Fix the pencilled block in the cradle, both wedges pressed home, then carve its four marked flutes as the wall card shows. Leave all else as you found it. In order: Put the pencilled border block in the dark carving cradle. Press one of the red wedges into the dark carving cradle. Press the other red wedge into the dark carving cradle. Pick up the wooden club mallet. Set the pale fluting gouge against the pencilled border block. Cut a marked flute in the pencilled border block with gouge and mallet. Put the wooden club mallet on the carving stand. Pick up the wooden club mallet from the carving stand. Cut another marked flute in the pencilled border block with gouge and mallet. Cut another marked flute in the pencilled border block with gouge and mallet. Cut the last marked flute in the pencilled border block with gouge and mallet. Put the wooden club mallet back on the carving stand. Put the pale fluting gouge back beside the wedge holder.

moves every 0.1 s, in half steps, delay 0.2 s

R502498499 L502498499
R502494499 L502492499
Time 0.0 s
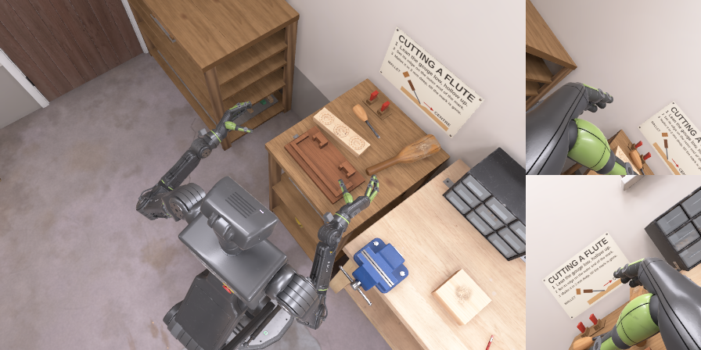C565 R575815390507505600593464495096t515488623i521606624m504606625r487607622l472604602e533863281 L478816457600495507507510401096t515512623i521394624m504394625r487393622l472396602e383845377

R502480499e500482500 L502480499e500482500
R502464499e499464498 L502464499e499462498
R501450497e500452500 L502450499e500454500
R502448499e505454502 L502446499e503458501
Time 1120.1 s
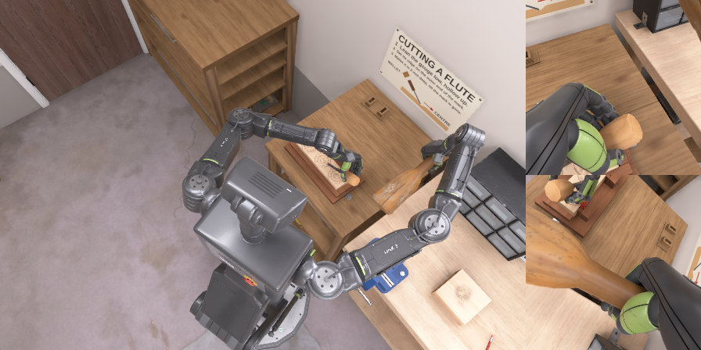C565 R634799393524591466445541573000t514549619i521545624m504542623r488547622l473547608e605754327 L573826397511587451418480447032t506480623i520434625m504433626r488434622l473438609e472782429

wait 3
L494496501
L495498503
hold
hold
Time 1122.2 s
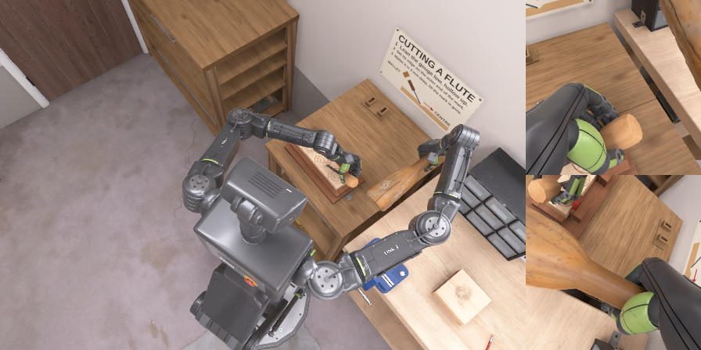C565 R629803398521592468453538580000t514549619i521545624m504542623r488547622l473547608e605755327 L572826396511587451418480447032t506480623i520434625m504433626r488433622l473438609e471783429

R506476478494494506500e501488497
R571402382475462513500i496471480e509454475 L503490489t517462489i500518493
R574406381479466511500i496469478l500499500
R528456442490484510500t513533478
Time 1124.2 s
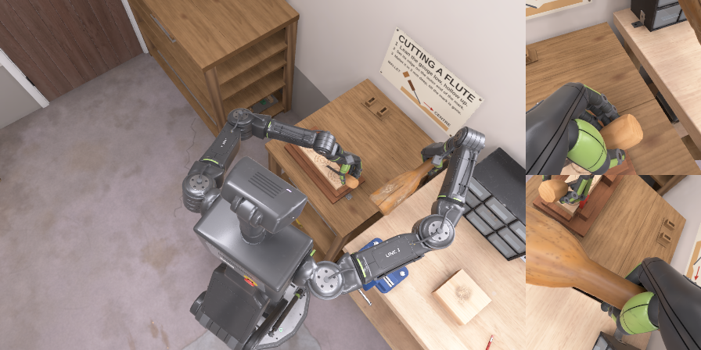C565 R633798391522591466449541576000t514549619i521545624m504542623r488547622l473547608e606754323 L572826395511587451418480447032t507481624i521434625m505433625r488434622l473438609e472783429

R517500527509512479500 L484456483504510498500
R522502533512514475500 L482458475506516499500
R526504536513514473500 L483470473507522501500
R526504540514514472500 L488484470510526501500
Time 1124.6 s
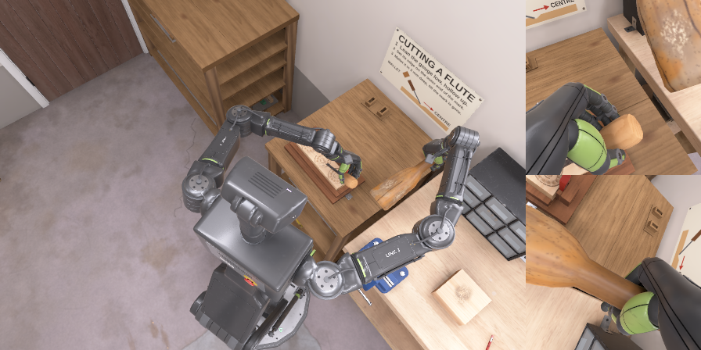C565 R638799396533589470461542582000t514549619i521545624m504542623r488547622l473547608e606754323 L569819392508588453414482452032t507481624i521434625m505433625r488434622l473438609e471780430

R526504540514514472500 L492496468512530501500
R528504539514514472500 L493502465512534501500e520490494
R527504538514516472500 L491506466512536501500t508461486e520490494
R523504535515516469500 L492506464513536500500
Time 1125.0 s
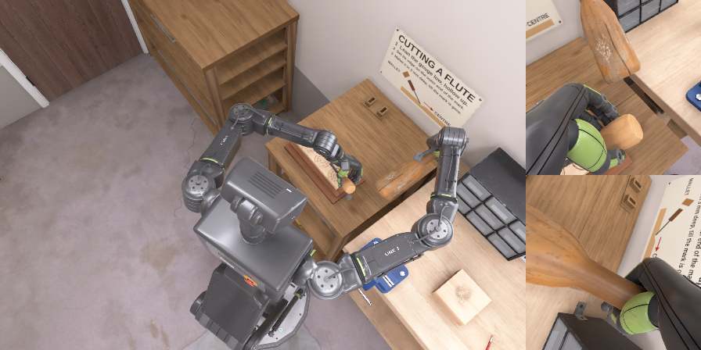C565 R645802406551583475479539590000t514549619i521545623m504542623r488547622l473547608e606755324 L567817386498591459406484469032t507481624i521434625m505433625r488434622l473438609e474777429

R514504526513516470500 L492506464513536500500
R499504510514514472500e502502495 L492504464513536500500
R483506493513512473500e508500482 L493506465512536501500
R472506478514512475500e512502475 L495510469512536501500
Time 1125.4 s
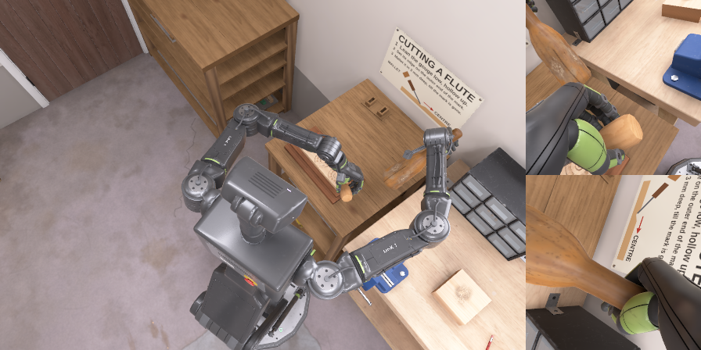C565 R651804413567571477499531595000t514549619i521545623m504542623r488547622l473547608e605757326 L566819379488595470401486494032t507480624i521434625m505433625r488434622l473438609e478775428

R465508473513514477500e509508479 L496516472514536501500
R466506475510512481500e506510486 L499522480513536500500
R471504479509510484500e503510494 L500526484513536500500
R479500486506506490500e502508495 L503528485513536500500
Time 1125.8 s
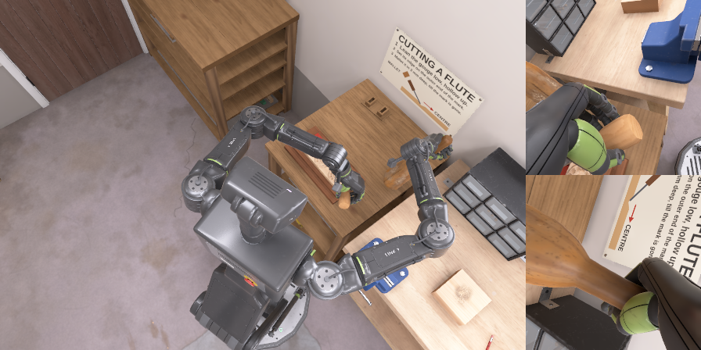C565 R646806408578558478513520597000t514549619i521545623m504542623r488547622l473547608e608757321 L565822374481597483403484519032t507480624i521434625m505433625r488434622l473438609e483775425

R486498491504504495500e501504502 L503526485513536500500
R493496495502502499500e499500503 L503526485513536500500
R495492498e499498507 L504528486513536500500
Re498500505 L502534487512532501500
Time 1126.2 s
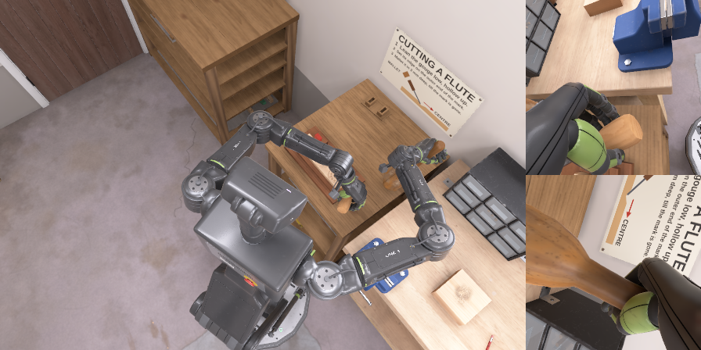C565 R643807406582552477519514597000t514549619i521544623m504542623r488547622l473547608e608759319 L566829371479598498412482543032t507480624i521434625m505433625r488434622l473438609e489777421

R496492500502500504500 L504536491509528500500
L506544494509524500500
L510548497508520498500
R495494498 L511548499506516499500i499522492r501504499
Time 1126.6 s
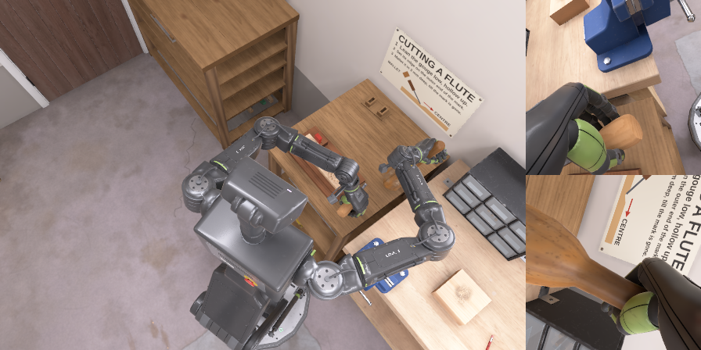C565 R643807406583551477519513597000t514549619i521544623m504542623r488547622l473547608e608759319 L568837370479597510424477561032t507480624i521434625m505433625r488434622l473438609e494779417

L509540500504512500500
L506526499504508500500
L502514499504506498500
Le501514493
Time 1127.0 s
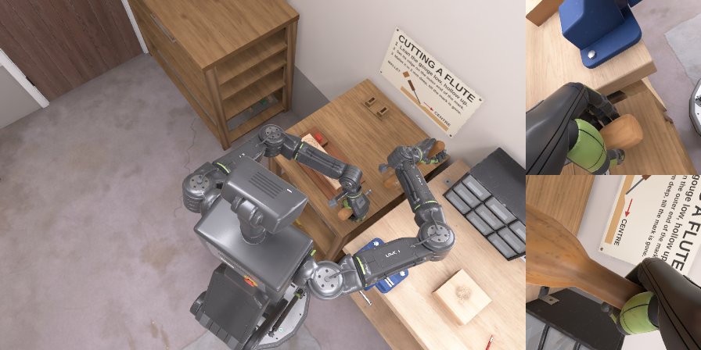C565 R643807406583552477518513597000t514549619i521544623m504542623r488547622l473547608e608759319 L571847370480597516431474568032t507480624i521434625m505433625r488433622l473438609e497784412

hold
R495494498501500502500
hold
hold
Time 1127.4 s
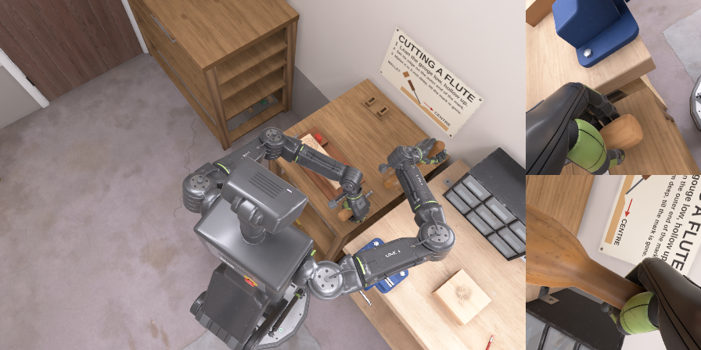C565 R643807406583551477519513597000t514549619i521544623m504542623r488547622l473547608e608759319 L571848370481597518432474569032t507480624i521434625m505433625r488433622l473438609e498786411

hold
hold
R496494502 L496498500
R497494506 L495498503
hold
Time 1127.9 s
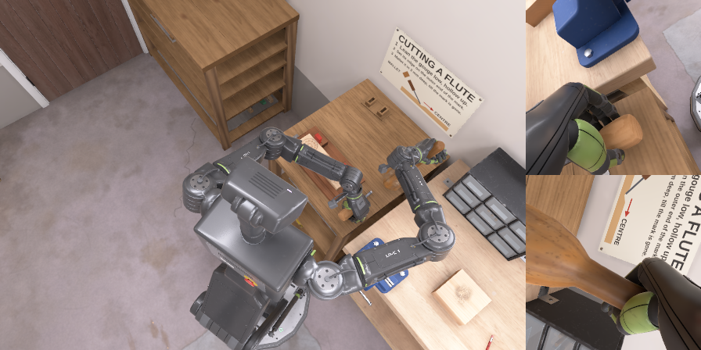C565 R643807406583551477519513597000t514549619i521544623m504542623r488547622l473547608e608759319 L571848370481597518432474569032t507480624i521434625m505433625r488433622l473438609e498786411

hold
hold
hold
R495500498 L497504499
R496508497500500500500t511525485i496476484m501493495 L497512499
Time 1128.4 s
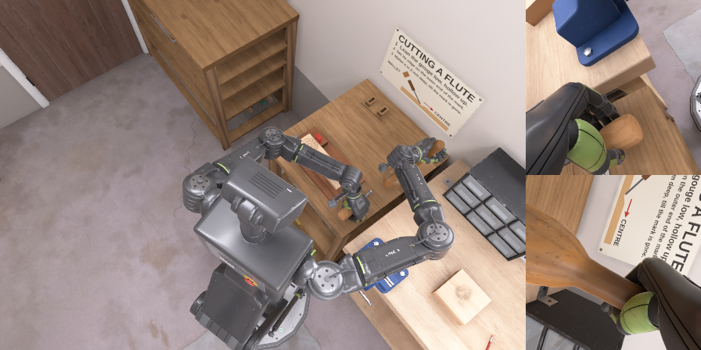C565 R644807407583551477519513597000t514549619i521544623m504542623r488547622l473547608e608759320 L571849370481597518432474569032t507480624i521434625m505433625r488433622l473438609e497786411

Rt504509496i498491496m501498499 L496518500
R495506498t500499500i500501500m500501500r500501500l500501500 L497520499
R493512499497500504500t499497500i499502500m499503500r500504500l500503500 L497516499
R488518499496498505500t498495501i498504500m499505500r500506500l499505500 L497508499
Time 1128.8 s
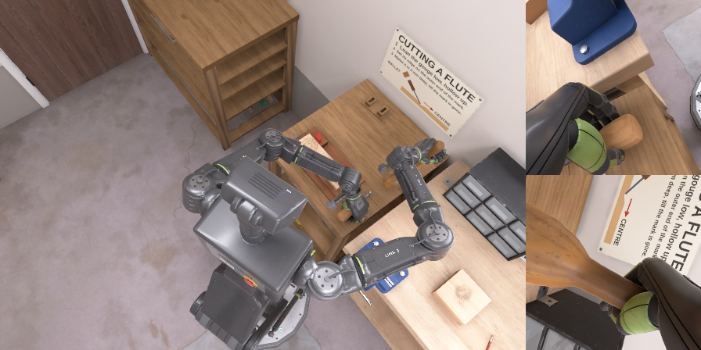C565 R644808407583550478519512597000t516549619i524546624m505543623r488547622l473547608e608760320 L571852370481597518432474569032t507480624i521434625m505433625r488433622l473438609e497787411

R484522500494498506500t500483504i500514501m499515502r500513500l499514501 L498502501
R481522499496498505500t500477506i498516500m499513502r500512500l501510500 L498500501500500500500t506470492i499517494m500508497r500503500
R483520498496496505500t500470506i499513501m499514503l501508500 Lt502489498i499506498m500503499r500501500
R485520497497496506500t500485503i499503501m500507501l500505500 Lt500501500i500499500m500499500r500499500l500499500
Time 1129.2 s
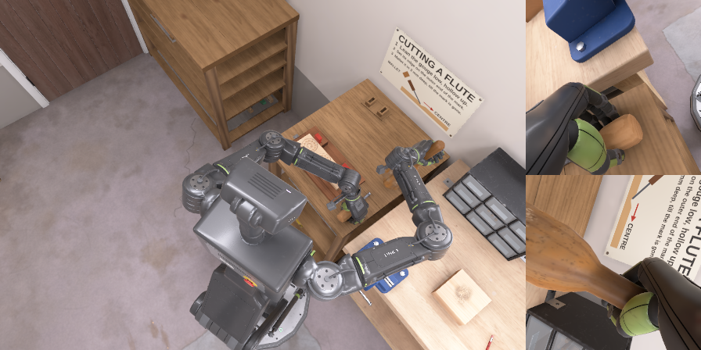C565 R642812407582553477517516597000t515543620i523556625m503551623r488557622l472557609e608761320 L571854370481597518432474569032t507480624i521434625m505433625r488433622l473438609e497789410

R486518496497498506500t500500501m501504501 L496500502499502498500t500503500i500497500m500497500r500497500l500496500
R487512498497498504500t500506500m501502500 L495500503498504496500t500504500i500495500m500495500r500494500l500494500
R490504499t501507500 L496498500495506496500t505512499i500483500m500484499r500484499l500480501
Rt500508500i499494500m500495500r500495500l501496500 L496496500494506494500t507510500m500486500
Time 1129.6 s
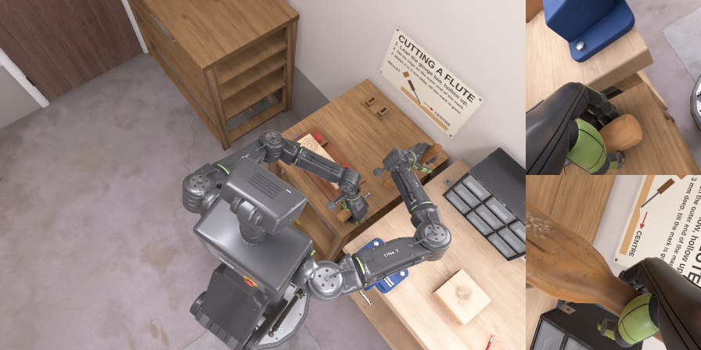C565 R639816406580555477515519597023t515524625i522563626m504561625r488563622l472563609e608762320 L571854371482597517433475570038t506484624i521432625m505430626r488431622l473435609e497789410

Rt500504500m500495500 L496496502493506492500t506505501i500490500r500490499
Rt500499500i500493499m500495500r500495500l500495500 L497496504494508489500t504499501m499497500l500494499
Ri500493500m500495500r500495500l500496500 L496496505494510489500
Rt500498500i500494500m500495500r500495500l500496500 L496496505493510490500t501498500
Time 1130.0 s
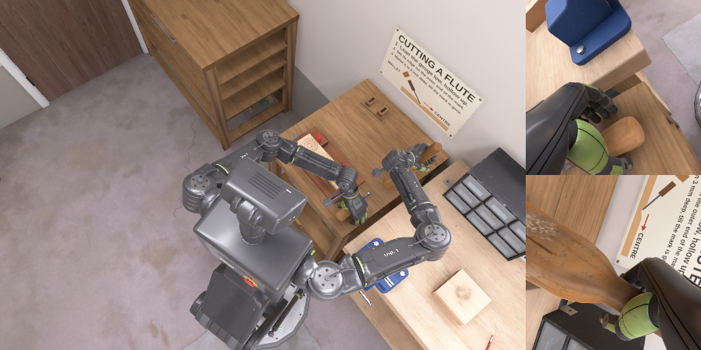C565 R638817406580555478514519597011t515532625i521557626m504557625r488558622l473560609e608763320 L571854371487598514435481574063t513493624i521416625m505416625r488416621l473416610e495791412

Rt500502500i500497499m500497500r500495500l500495500 L496496505490512490500
R497498499t501516496i499492496m500497498r500493500l500494500 L497496506489514488500
Rt504536485i499483491m501493495l500494500 L495498507490514485500
Rt507547472i498475485m501488493 L496498505490514485500
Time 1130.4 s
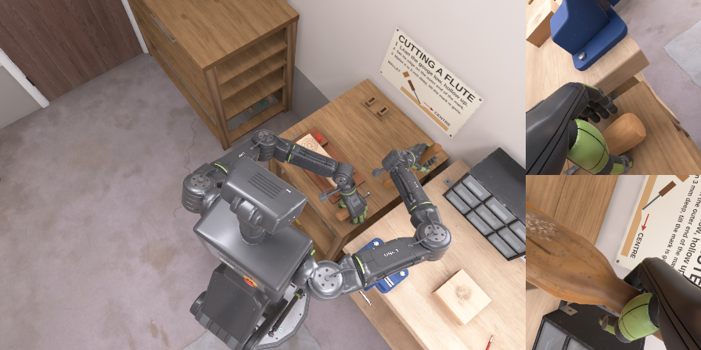C565 R638817406580555478514519597007t515530625i521551626m504552625r488552622l472554609e608763320 L571853372496600508441491580061t514491624i521416625m504415625r488415621l473413609e491793413

R497498499498500501500i499473482 L496498505493510490500
R497498499t507534477i499469480m501491495
Rt507532479i497468480m502491495
Rt507533479i496469481m502491496
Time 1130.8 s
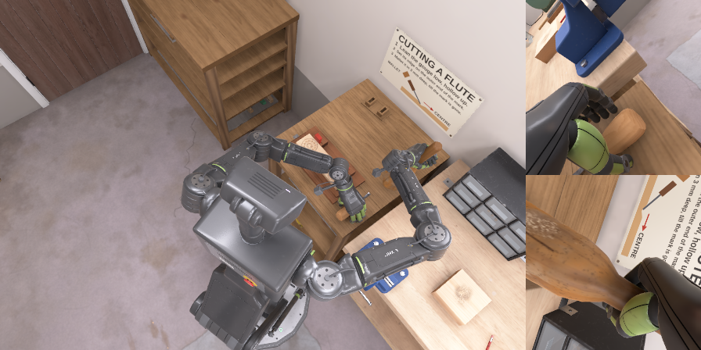C565 R638817406580555477514519597000t514546619i521550625m503547622r488547622l472549609e608763320 L571853373505600502447501585061t514491624i521416625m504415625r488415621l473413609e487797415

Ri496468481 L497496499
Rt507530483i496470483
R496496500t507534478i495467479m501491494
R494496501m501491495
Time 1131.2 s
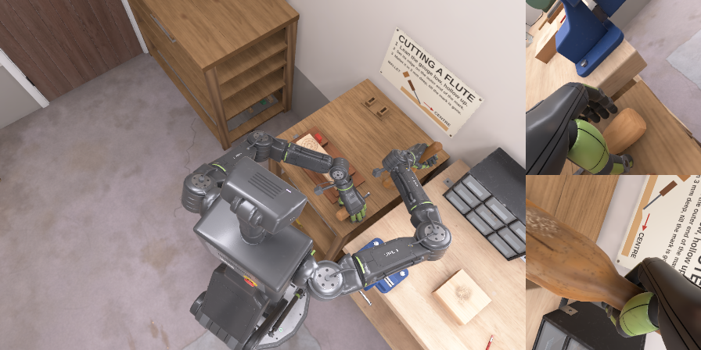C565 R639817406580555477514519597000t515545620i521550625m504545622r488547622l472549609e608763320 L571853373505600502447501585061t514491624i521416625m504415625r488415621l473413609e487797415

Rt507536477m501491495
R496496500
hold
Ri495467479
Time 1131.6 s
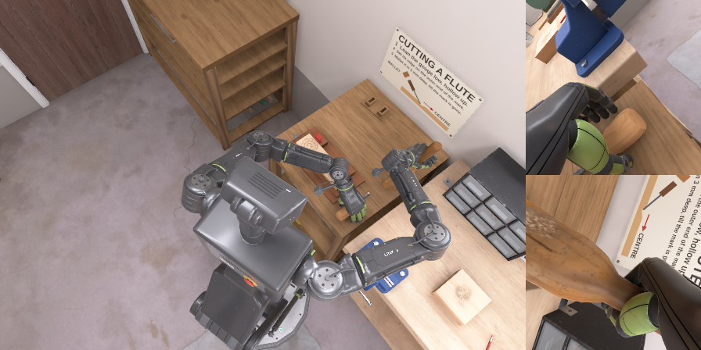C565 R638817406580555477514519597000t515545620i522549625m504544622r488547622l472549609e608763321 L571853373505600502447501585061t514491624i521416625m504415625r488415621l473413609e487797415

L496498500500498500500t501495500i500505500m500505500r500505500l500505500
L493500499500496500500
Rt507535478i495466478 L491500500500496500500t500495500i500505500m500505500r500505500l500505500
L491498500t500496500i500505500m500505500r499505500l499506500
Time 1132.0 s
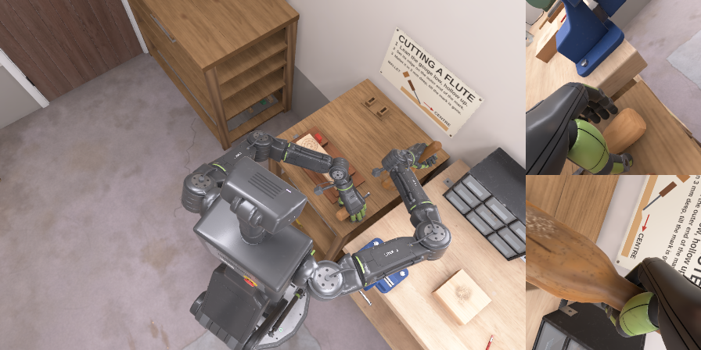C565 R638817406580555478514519597000t515545620i522549625m504544622r488547622l472549609e608763321 L571853373505600502446501584056t515489624i521419625m504418625r488418621l473416609e487797415

L493498499500498500500t500496500i500505500m500505500r499505500l499506500
Lt500496500i500505500m500505500r500505500l500506500
Lt500496500i500505500m500505500r500505500l500506500
Ri495466477 Lt500496500i500505500m500505500r500505500l500506500
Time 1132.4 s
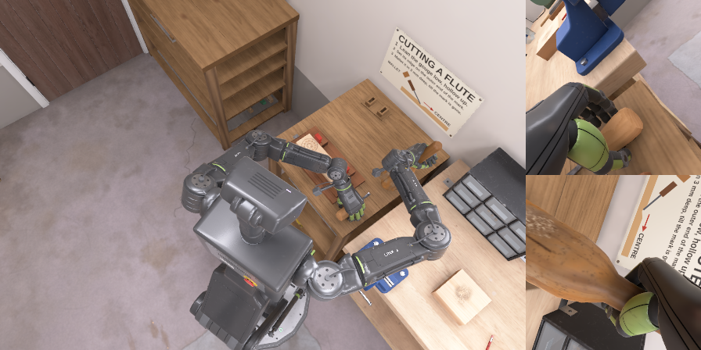C565 R638817406580555477514519597000t515545620i522549625m504544622r488547622l472549609e608763321 L570854373505600502445501583044t515484624i521425625m504424625r487424621l472424609e486797415

Lt500496500i500505500m500505500r500504500l500505500
Rt508535478 Lt500501500i500499500m500505500r500504500l500505500
Ri495467478 Li500499500m500505500r500504500l500505500
Lt500493499i500504499m500501499r500505500l500502500
